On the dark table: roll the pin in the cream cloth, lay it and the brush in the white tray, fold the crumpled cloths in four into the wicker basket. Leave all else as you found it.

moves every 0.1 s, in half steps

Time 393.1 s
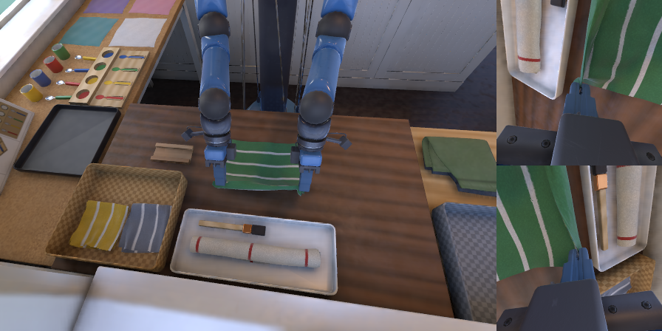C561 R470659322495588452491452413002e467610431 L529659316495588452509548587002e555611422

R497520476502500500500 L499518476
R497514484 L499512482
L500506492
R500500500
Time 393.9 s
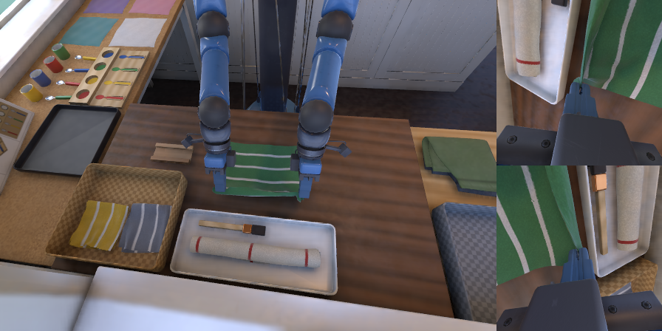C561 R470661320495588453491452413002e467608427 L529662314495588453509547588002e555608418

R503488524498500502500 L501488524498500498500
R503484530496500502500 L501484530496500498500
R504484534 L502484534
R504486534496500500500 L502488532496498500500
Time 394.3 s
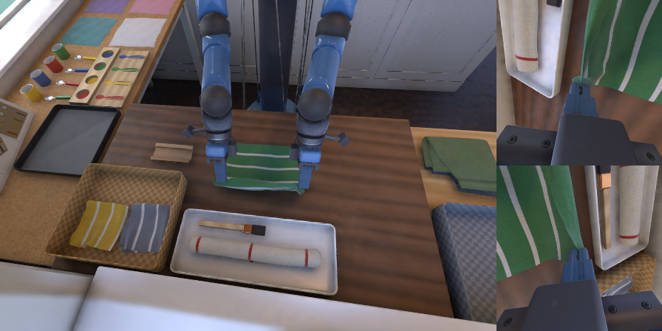C561 R471658326495587450491450414002e467612434 L529658320495587451509550586002e556612424

R504492534496500500500 L502492532496498500500
R504498534496500500500 L502496534496500500500
R504498532 L504498534496502500500
R504498534496500500500 L504498534496500500500
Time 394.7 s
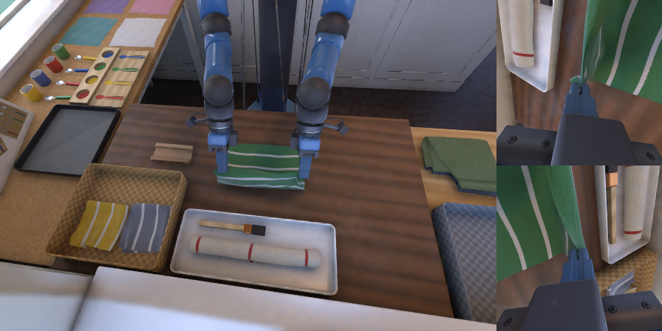C561 R471657333495585448491448415002e467617442 L530658327495585448509552585002e558617432

R504498534496500500500 L504498534496500500500
R504500534496500502500 L504500536496500500500
R504504532496500502500 L504504534496500500500
R504512532494500500500 L503510530494500500500
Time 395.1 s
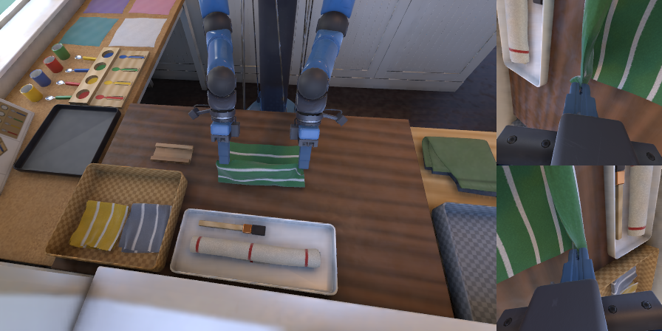C561 R472658341494583445492445417002e466620450 L530658335495583445509555583002e560620441

R503514530494500500500 L503514528494500500500
R503514530494500500500 L501516530494500500500
R503514530494500500500 L502514532494500500500
R503514530494500500500 L503514530494500500500
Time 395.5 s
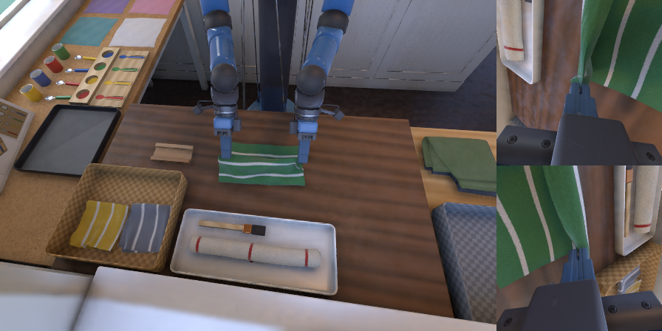C561 R473661347493581441492441420002e466623459 L531661341495581441508559580002e562623449

R503514530494500500500 L503514530494500500500
R503516530494500500500 L503516528494500500500
R501520528 L503520528496500500500
R501522526496500500500 L503522526496500500500
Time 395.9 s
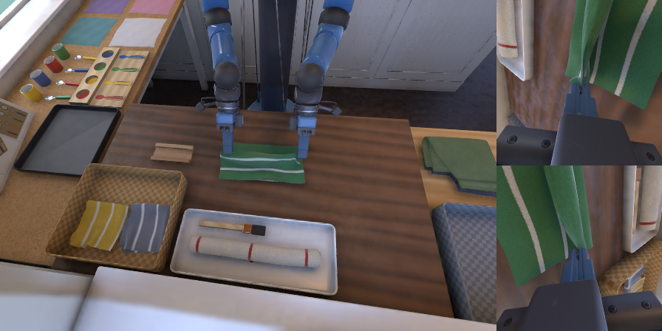C561 R473665354493578438492438422002e465624468 L532665348494579438508562578002e565624457

R503522526496500500500 L503522526
R503522526 L503522526498500500500
R501516520498500500500 L501516520496500502500
R501512514 L501512514
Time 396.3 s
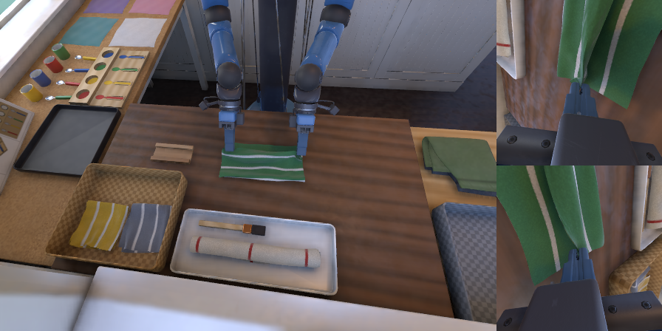C561 R474669359493577437492436423002e464625474 L532670352494577436508564577002e567625463

R500506506498500500500 L502506508
R500502502
hold
hold
hold
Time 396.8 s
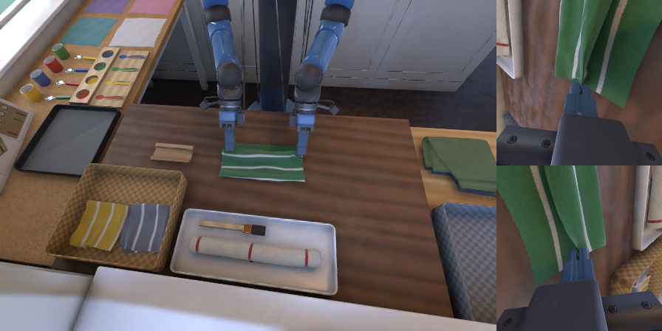C561 R474670359493577436492436424002e464625475 L532670353494577436508564577002e568625464

R500500504 L500502502
R500504506 L500504504500502498500
R500506508498502500500 L500506506498502498500
R500508510 L500506508
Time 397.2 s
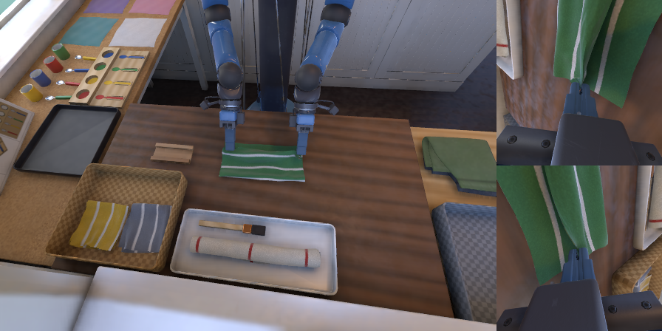C561 R474671360493577436492436424002e463625476 L532671354494577436509564576002e568625465

R503508512498502498500 L500508510498502500500
R503508514 L500508508
R501508514498502500500 L500508510498502498500
R501508512 L500508510498502498500
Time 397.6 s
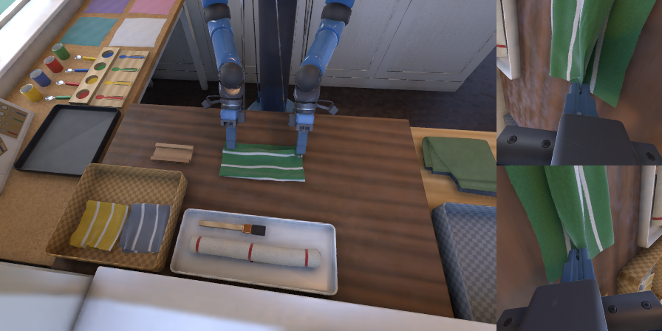C561 R474673363493576435490435425002e463625479 L532673356493576435510565575002e569625467

R503506512498500498500 L500506510498502500500
R503506514498500498500 L500506510498500500500
R501506512498502500500 L500504510498500500500
R500504508 L502504508
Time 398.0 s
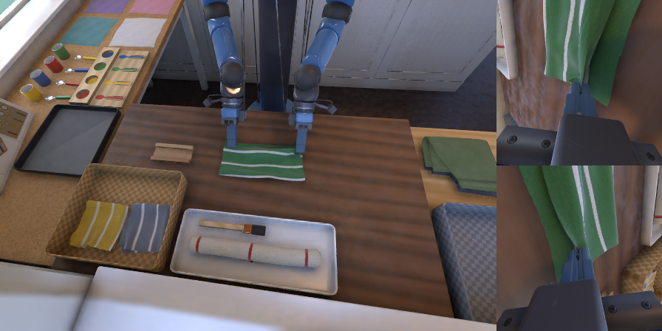C561 R475674366493575434490434426002e462625482 L532674358493575434510566574002e570625469

R500502504498500500500
hold
hold
R500500502500500500511 L500498502498500500511
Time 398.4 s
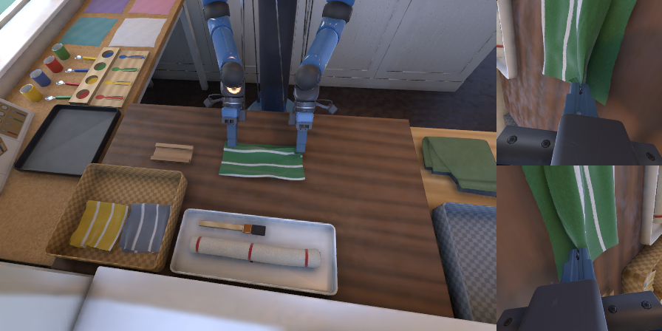C561 R475675366493574433490433426002e462625483 L533675358493575434511566574002e570625470

R500500506502500500518 L500498504498500500518
R501498514 L501498514
R501494520502500498511 L503494522502500498519
R503492524504500498500 L503494526504500498500
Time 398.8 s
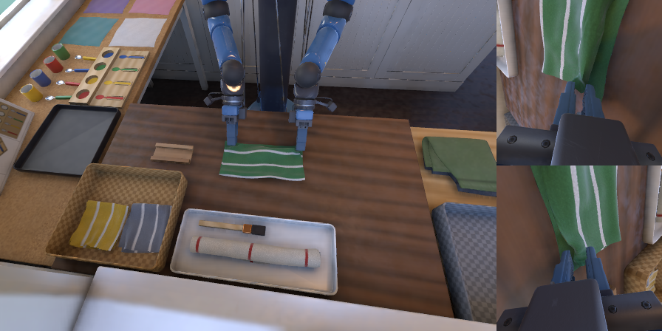C561 R475674369493575434489434426021e462625485 L533674361493575434511566574021e571625472

R503492526506500500500 L501492526506500500500
R503494526506500500500 L501494526506500500500
R503492524508500500500 L503492524508500500500
R503488520508500500503 L503488520508500500500
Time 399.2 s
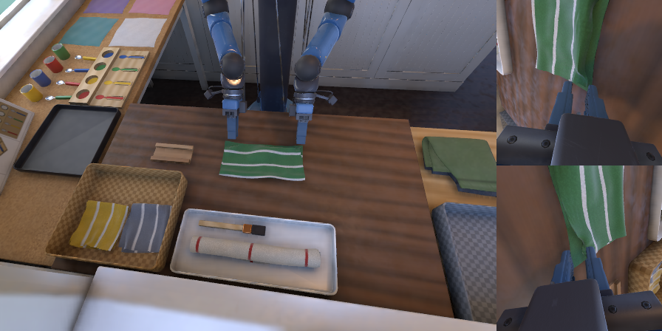C561 R476672374493578438489438422021e461625488 L533672367494578438511563577021e573625475

R503484516510500500504 L503484516510500500504
R501482514510500498500 L501482514510500500500
R501478512510500498500 L501480512510500500506
R498480508510500500500 L502478508510500498500
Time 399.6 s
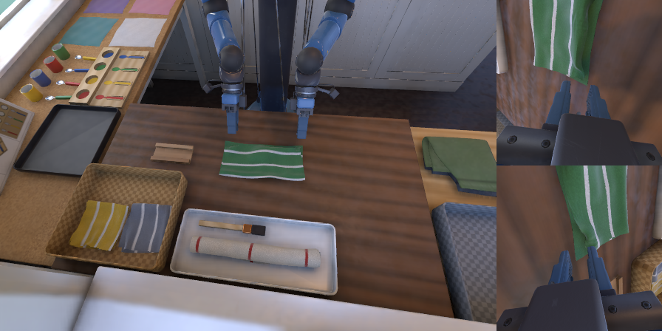C561 R476669378494583444488444418025e461625488 L534669370494582443511557581027e573625475

R496478500510498500505 L504478502510500500500
R494478496512498499500 L506480498512498499500
R494480492510500500500 L506480496512498499504
R492480492510500500500 L506478494510498500500
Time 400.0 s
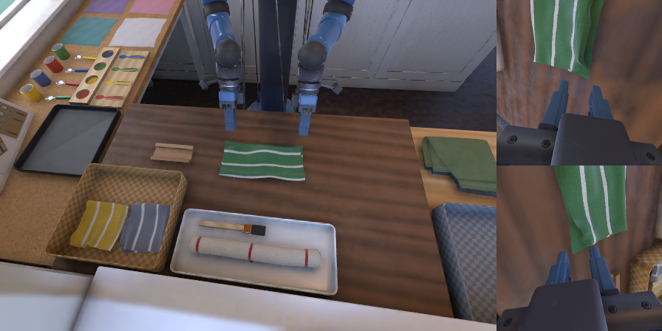C561 R475664377495587451489450414030e462625484 L535664370495587450511550586031e571625471

R492478492510498500503 L508480496510498500500
R492480492510498500500 L508480496510500500500
R492480492510498502500 L506480494510500500503
R494484494508498502500 L506484494508498500500
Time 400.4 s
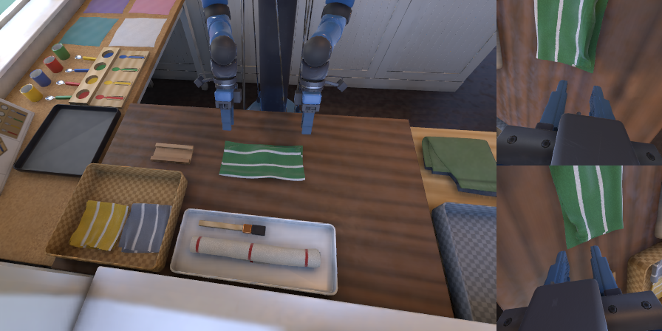C561 R473660375496590457490457410033e463625477 L536660369495590457511543589034e569625466

R496488496506500500500 L504488496
L502494500502500500500
L500496500
L500498500
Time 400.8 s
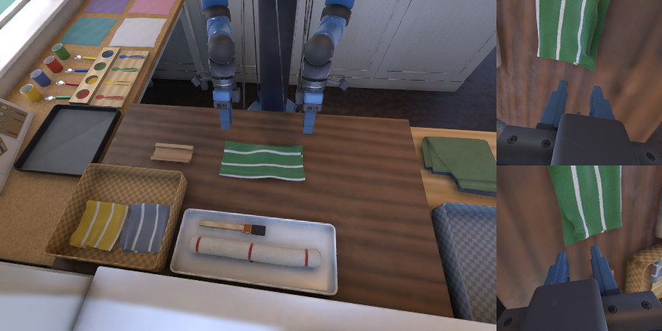C561 R472658375496591460490460409033e464625475 L537658368496591459510541591034e568625464

hold
R500498500500500500503
R504498496502506498500 L506498496502498500500
R508498492504514496506 L512494491504498500500
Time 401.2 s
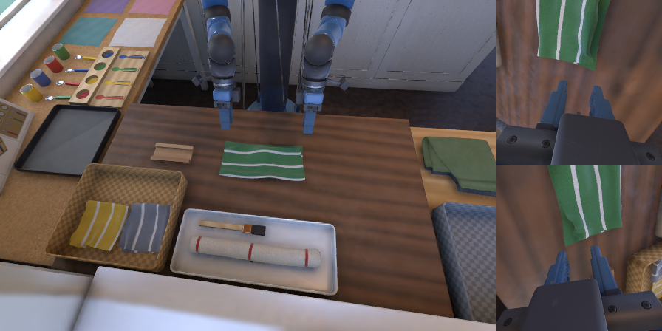C561 R473658375496592460488460409033e464625474 L537658368496591459510541591034e568625463

R512498489506520494500 L517490487504498500500
R515496485508526492503 L523488485506496500500
R517496485510530490500 L525486483506496502500
R519496483508530490504 L525486481506496502500
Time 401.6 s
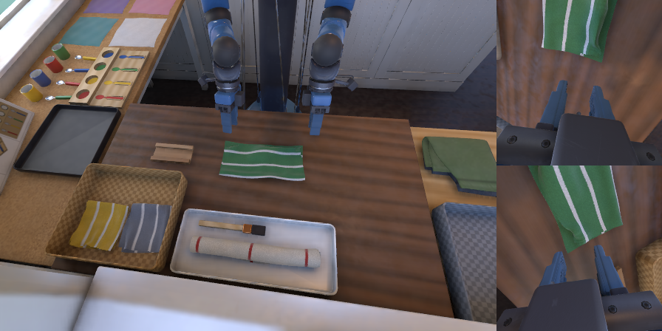C561 R476657372494594466469466411042e465624467 L542655364496593463507537593034e567625459

R519496483508530490500 L525486481508496500500
R517496485510530490503 L525486483508498500500
R517496485508530490500 L525486483506498500500
R519496485508528490503 L525486483506496500500
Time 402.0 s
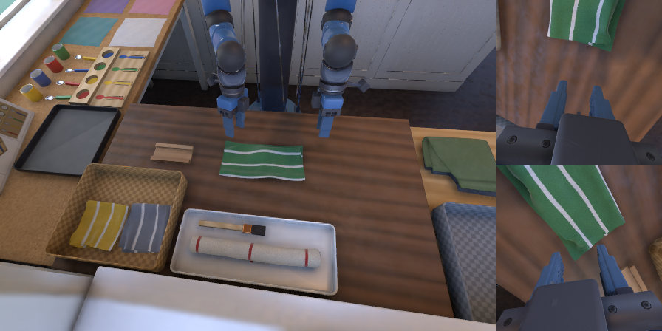C561 R480657368495596473446475419048e467623459 L548652360497595468505532595034e566624453

R519496485508528490500 L523484483506496500500
R519496485508530490503 L525486483506496502500
R519496485510530490500 L525486483506496502500
R519496483508530492503 L523486483506496500500
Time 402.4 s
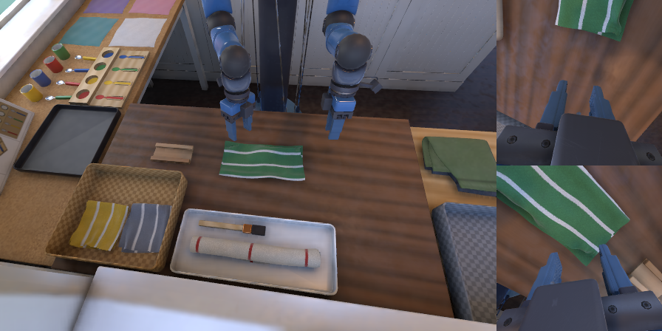C561 R484656365497598481428485432054e469620451 L553649357497596472502528596034e566622446

R519502485508530494500 L514492489
R519510487508530496500 L506496496
R519512487506530496500
R521512487506532496504
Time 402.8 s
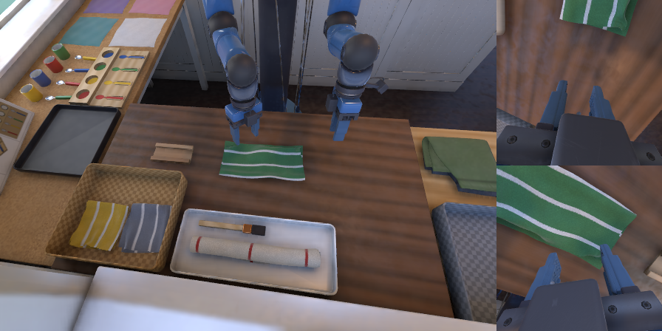C561 R488658361497599487414491450057e471618445 L555648355498597474501526597034e566622443

R521512485506532496500
R521512485506530496503
R521514487506530496500 L500500500502500500500
R521514485506532498500
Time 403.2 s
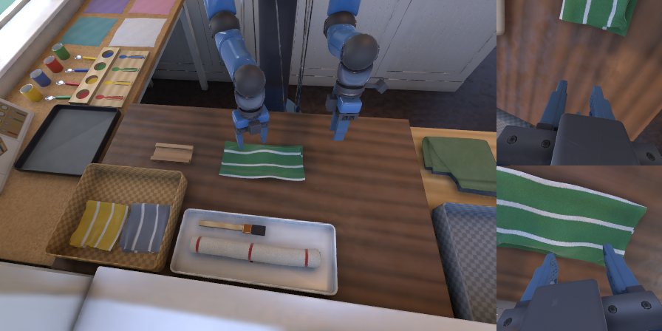C561 R493661358498600492404496472064e474615439 L555648355498597474501526597034e566622443

R521514485506532498500
R521512487506532496504
R521512487506532496500
R521512487506530496500
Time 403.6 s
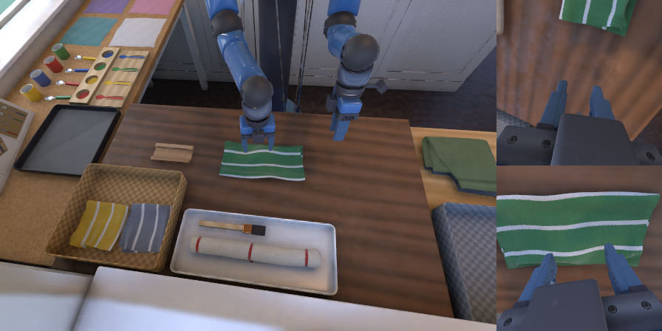C561 R498664355499600498400498497068e477611433 L555648355498597475501525597034e566622443

R518510489504524498500
R512506491502516498500
R506502496502508498500
hold
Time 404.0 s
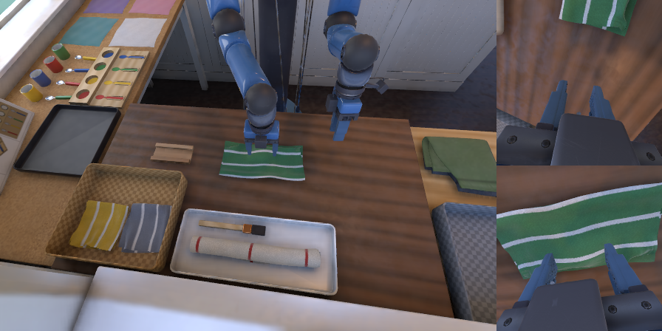C561 R501666353500600500401500510068e478608430 L555648355498597475501525597034e566622443

hold
R500500502
R500502502
R500506500
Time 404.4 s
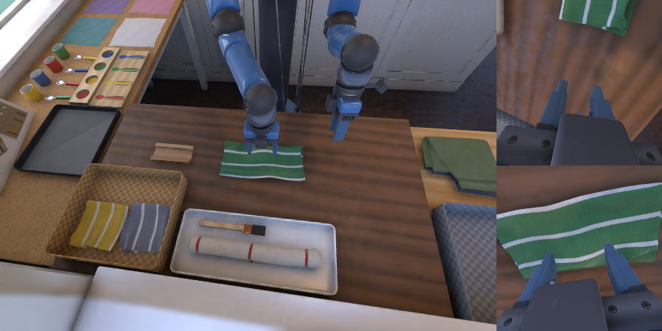C561 R501666353500600500401500510068e478608430 L555648355498597475501525597034e566622443

R500512500
R500518498
R498526498
R498528498
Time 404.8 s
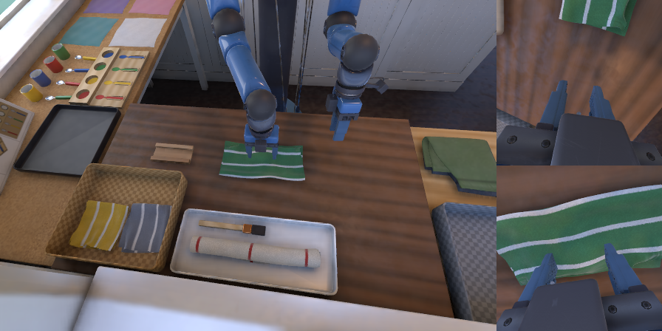C561 R501671353500600500400500510068e478608429 L555648355498597475501525597034e566622443

R498528500498502502500
R500526500
R500526502500500500500
R500522500
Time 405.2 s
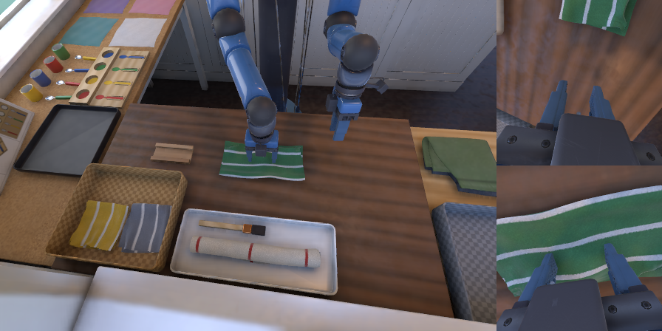C561 R500677353499600500401499511068e478608429 L555648355498597475501525597034e566622443

R500516500
hold
hold
R500500500
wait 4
R500502500
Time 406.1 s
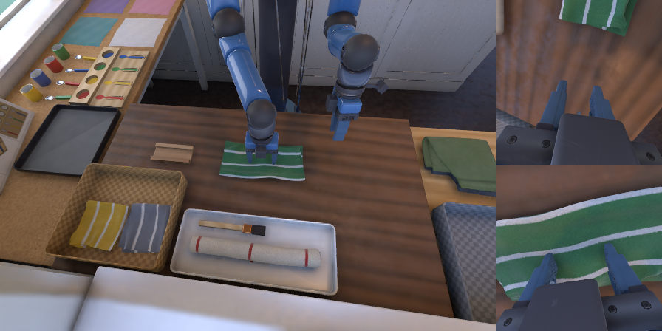C561 R500678353500600500401500511068e478607429 L555648355498597475501525597034e566622443

R500504500
R500506502
R500506502
hold
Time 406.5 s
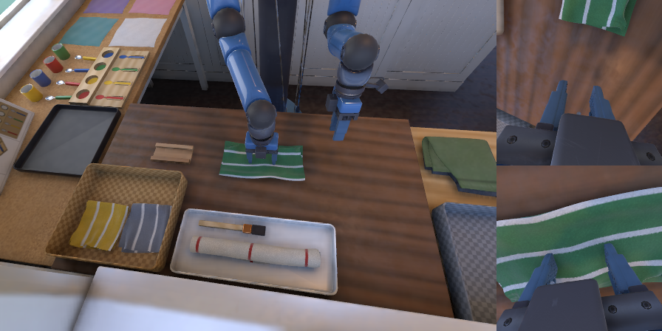C561 R500679353500600500401500511068e478607428 L555648355498597475501525597034e566622443

R500508500
hold
R500506502
hold
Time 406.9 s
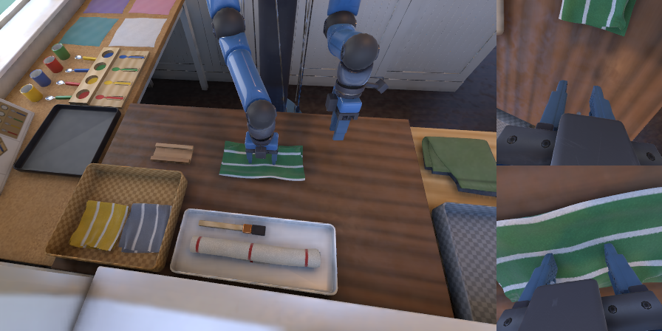C561 R500679353500600500401500511068e478607428 L555648355498597475501525597034e566622443

hold
L500500500
hold
R500506502500500500495
hold
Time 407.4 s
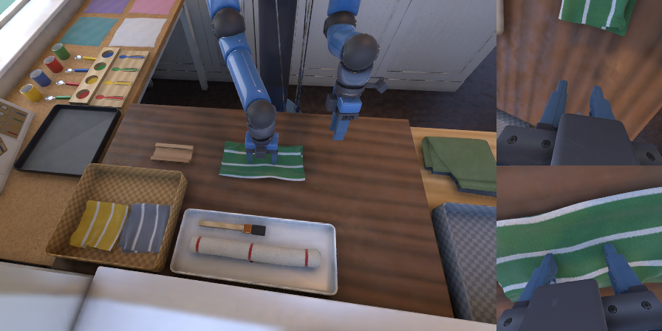C561 R500679353500600499401500511068e478607428 L555648355498597475501525597034e566622443

hold
hold
R500506502500500500495
hold
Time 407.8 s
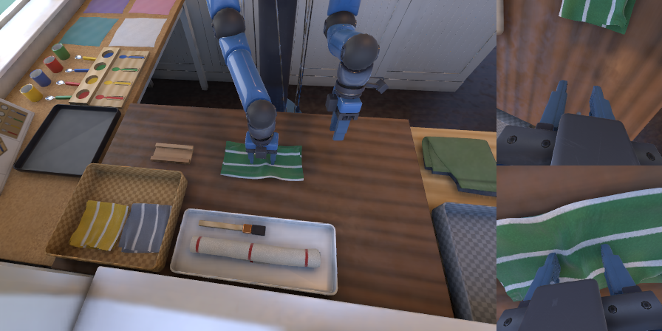C561 R501679353500600499401500511059e478607429 L555648355498597475501525597034e566622443

R498508502502500500497
hold
R498506502500500500497
hold
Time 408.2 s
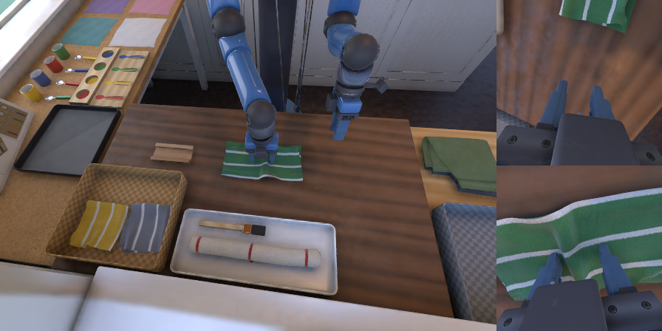C561 R500679353500600500401500511054e478607428 L555648355498597475501525597034e566622443

R500506502500500500494
hold
hold
hold
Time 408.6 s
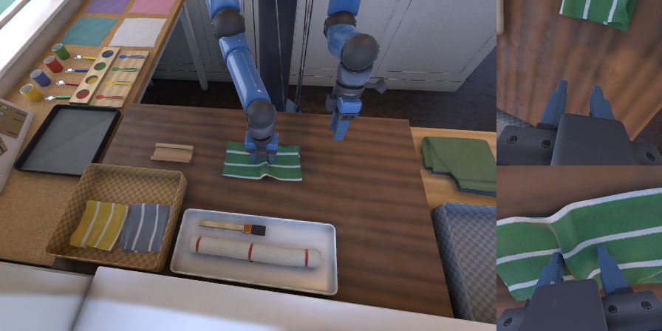C561 R500679353500600499401500511048e478607429 L555648355498597475501525597034e566622443

R500506502502500500495
hold
R498504502500500500495
hold
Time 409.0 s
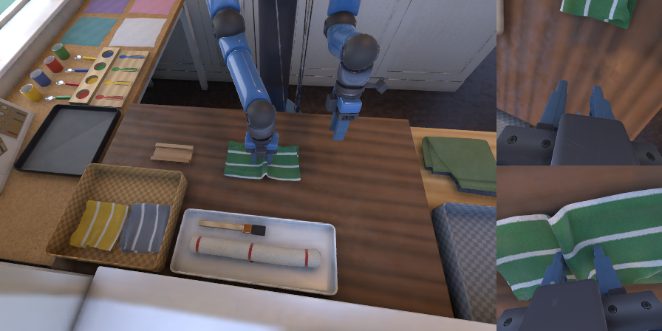C561 R500679353500600499401500511039e478607429 L555648355498597475501525597034e566622443

R500506502500500500497
R500506502500500500490
R500506502500500500497
hold
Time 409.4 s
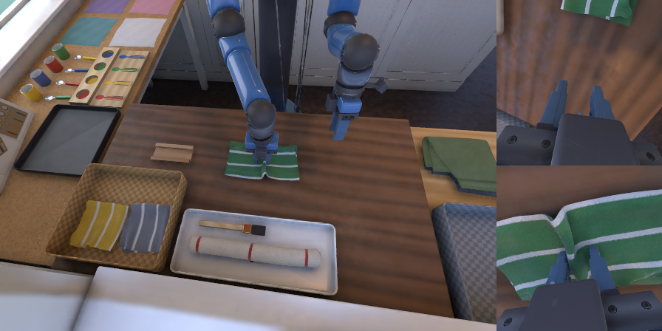C561 R501679353500600499401500511030e478607429 L555648355498597475501525597034e566622443

hold
hold
R498506502502500500496
R498508502
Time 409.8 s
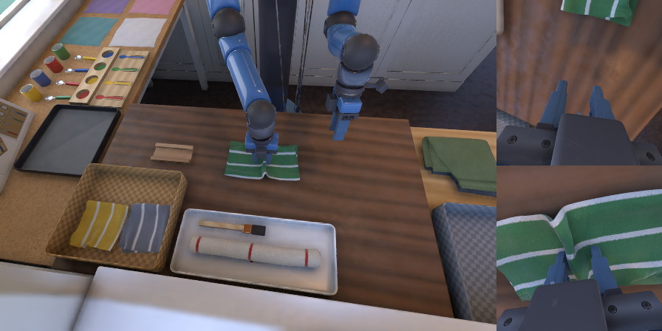C561 R501679353500600500401500511033e478607428 L555648355498597475501525597034e566622443

R498506502500500500496
hold
R500506502500500500497
hold
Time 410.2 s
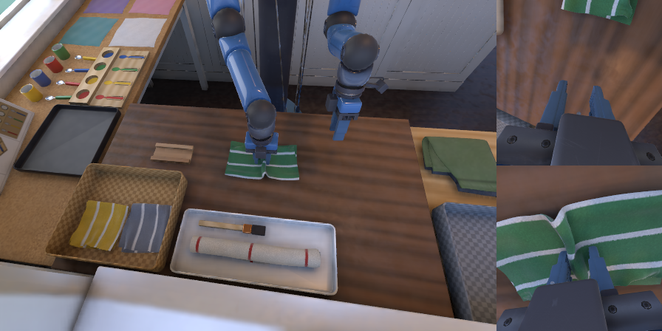C561 R501679353500600499401500511027e478607429 L555648355498597475501525597034e566622443

R500506502502500500497
hold
R498506502500500500494
hold
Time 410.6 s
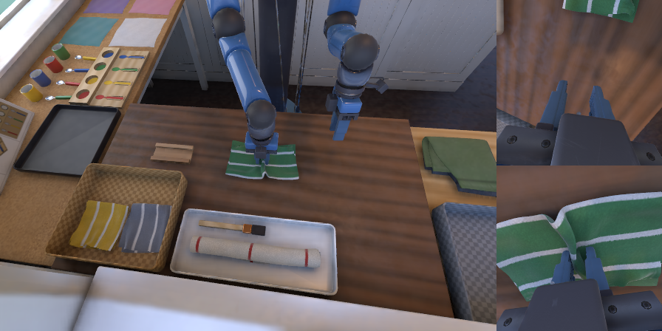C561 R501679353500600499401500511020e478607428 L555648355498597475501525597034e566622443

hold
hold
R500506502502500500494
hold
R498508502500500500494
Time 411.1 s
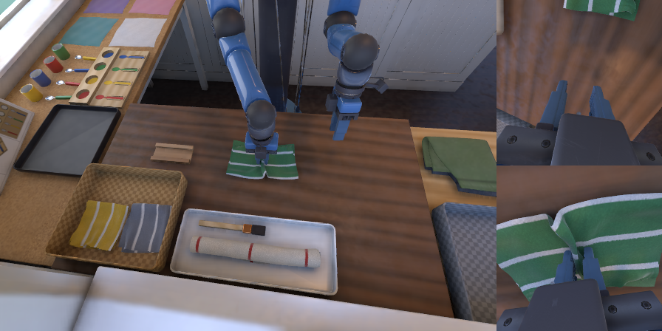C561 R501679353500600500401500511015e478607428 L555648355498597475501525597034e566622443

hold
R500506502500500500496
hold
R498506502502500502497
